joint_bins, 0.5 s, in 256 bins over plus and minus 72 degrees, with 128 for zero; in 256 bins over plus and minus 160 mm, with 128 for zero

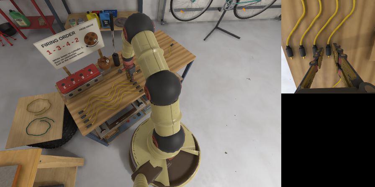R joints 18 33 32 86 -3 28 75, 585 -184 40, 0 -3 -100, 100 0 0, 27. Torso joints 267. Base. Camera 31 149 960, 37 -29 -88, -62 -79 0

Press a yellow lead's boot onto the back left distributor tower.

128 131 129 127 128 126 128 52 128 128 128 128
